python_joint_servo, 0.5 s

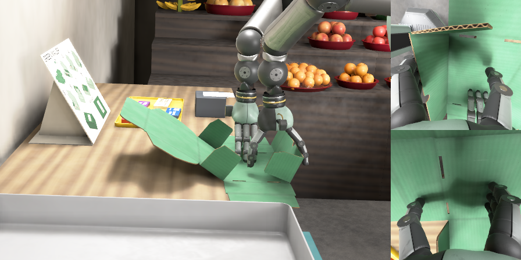R joints 90 21 -115 91 -64 -1 68, 522 -101 798, 0 1 -100, -3 100 1, 125, tips 0 -74 144, 23 69 147, 0 69 147, -23 69 147. L joints 99 14 -122 101 -60 10 -5, 448 62 826, -12 0 -99, 99 1 -12, 124, tips 0 71 145, 23 -70 146, 0 -71 146, -23 -71 146. Torso joints 729. Base. Camera 712 1537 1309, -3 -96 -27, -100 2 4
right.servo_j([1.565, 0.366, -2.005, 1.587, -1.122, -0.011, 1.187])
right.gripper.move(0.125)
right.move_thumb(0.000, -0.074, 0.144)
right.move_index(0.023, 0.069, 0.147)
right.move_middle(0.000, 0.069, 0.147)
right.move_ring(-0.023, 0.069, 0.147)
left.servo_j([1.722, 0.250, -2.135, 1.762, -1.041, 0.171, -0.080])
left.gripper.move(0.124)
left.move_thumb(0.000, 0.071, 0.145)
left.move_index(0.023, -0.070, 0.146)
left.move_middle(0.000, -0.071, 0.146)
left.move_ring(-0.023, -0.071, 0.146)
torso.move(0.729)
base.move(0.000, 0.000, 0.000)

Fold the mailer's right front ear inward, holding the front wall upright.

right.servo_j([1.556, 0.356, -2.013, 1.579, -1.121, -0.021, 1.188])
right.gripper.move(0.110)
right.move_thumb(0.000, -0.070, 0.145)
right.move_middle(0.000, 0.069, 0.148)
right.move_ring(-0.023, 0.068, 0.147)
left.servo_j([1.686, 0.213, -2.182, 1.641, -0.997, 0.190, -0.147])
left.gripper.move(0.122)
left.move_index(0.023, -0.069, 0.147)
left.move_middle(0.000, -0.068, 0.146)
left.move_ring(-0.023, -0.070, 0.147)
